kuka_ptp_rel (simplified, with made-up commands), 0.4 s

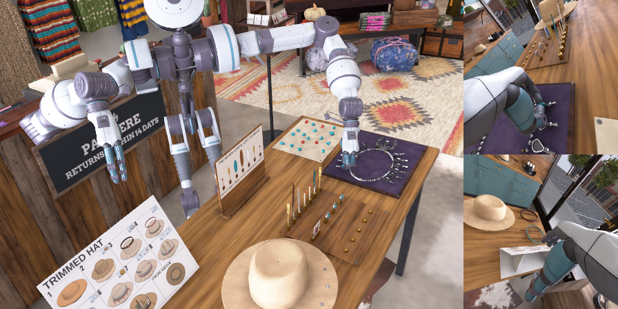R joints 96 59 -46 110 -115 94 -140, 720 -325 389, 0 0 -100, 100 0 0, 119, tips 21 -14 152, 30 130 154, 6 130 155. L joints 46 93 -51 106 93 -24 -9, 575 557 20, 1 -4 -100, -95 31 -2, 0, tips 24 -43 133, 27 -70 136, 8 -55 84. Torso joints 480. Base. Camera 1797 -196 1067, -81 17 -56, 27 96 -10

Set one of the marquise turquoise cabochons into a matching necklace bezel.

L: PTP_REL {A1 -0.14, A2 -0.31, A3 -0.10, A4 -0.28, A5 -0.15, A6 0.17, A7 -0.10}
L: SET_thumb({thumb_x 0.1, thumb_y 1.9, thumb_z 1.0})
